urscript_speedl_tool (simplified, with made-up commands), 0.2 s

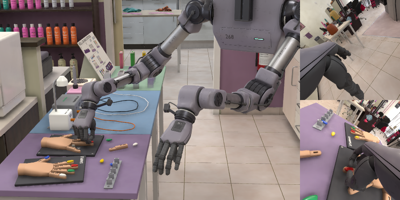R -265 719 1718, 7 100 -5, -36 -2 -93, 2, tips 15 33 108, 22 54 108, 5 44 67, -12 42 59, -28 39 53. L 38 600 1258, -11 99 -9, 48 14 87, 96, tips 15 12 123, 26 -105 124, 5 -106 125, -16 -106 122, -40 -102 103. Base. Camera 739, -1 30 95, 100 2 0

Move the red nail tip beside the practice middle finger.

right: speedl(in_tool([0.000, 0.000, 0.000, 0.00, 0.00, 0.00]), a=5)
right: rq_move(248)
right: set_thumb([-0.005, -0.015, 0.001])
right: set_index([0.000, 0.014, 0.003])
right: set_middle([0.000, 0.000, 0.000])
right: set_ring([0.000, 0.000, 0.000])
right: set_little([0.000, 0.000, 0.000])
left: speedl(in_tool([0.000, 0.000, 0.000, 0.00, 0.00, 0.00]), a=5)
left: rq_move(0)
left: set_thumb([0.000, 0.000, 0.000])
left: set_index([0.000, 0.000, 0.000])
left: set_middle([0.000, 0.000, 0.000])
left: set_ring([0.000, 0.000, 0.000])
left: set_little([0.000, 0.000, 0.000])
set_base([0.000, 0.000, 0.00])
